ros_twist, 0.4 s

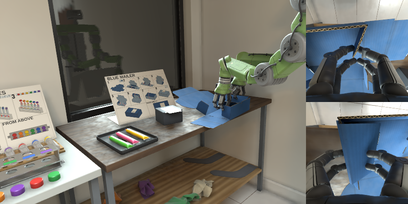R 593 -182 60, 7 17 -98, -8 98 16, 45, tips 19 -34 132, 18 28 127, -18 27 129, -18 -32 131. L 560 17 55, 14 0 -99, 1 100 1, 2, tips 18 4 143, 18 -14 146, -18 -8 145, -18 8 145. Base. Camera -193 1085 426, 77 -59 -24, -62 -78 -7

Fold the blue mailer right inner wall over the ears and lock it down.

right_twist: {linear: {x: 0.000, y: 0.000, z: 0.000}, angular: {x: 0.00, y: 0.00, z: 0.00}}
right_gripper: {position: 0.031}
right_thumb: {thumb_x: 0.000, thumb_y: 0.000, thumb_z: 0.000}
right_index: {index_x: 0.000, index_y: 0.000, index_z: 0.000}
right_middle: {middle_x: 0.000, middle_y: 0.000, middle_z: 0.000}
right_ring: {ring_x: 0.000, ring_y: 0.000, ring_z: 0.000}
left_twist: {linear: {x: 0.000, y: 0.000, z: 0.000}, angular: {x: 0.00, y: 0.00, z: 0.00}}
left_gripper: {position: 0.069}
left_thumb: {thumb_x: 0.000, thumb_y: 0.105, thumb_z: 0.016}
left_index: {index_x: 0.000, index_y: -0.090, index_z: 0.008}
left_middle: {middle_x: 0.000, middle_y: -0.099, middle_z: 0.012}
left_ring: {ring_x: 0.000, ring_y: 0.096, ring_z: 0.010}
cmd_vel: {linear: {x: 0.000, y: 0.000}, angular: {z: 0.000}}
